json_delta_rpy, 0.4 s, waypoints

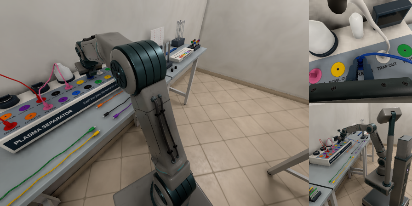R 697 140 105, 62 16 -77, 23 -97 -1, 11. Base. Camera -4 110 451, 64 -35 -69, -49 -87 0

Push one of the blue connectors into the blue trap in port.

{"arm": {"position": {"x": 0.1, "y": 0.1, "z": -1.1}, "rotation": {"roll": -0.1, "pitch": 0.1, "yaw": 0.0}, "grip": 0.19}}
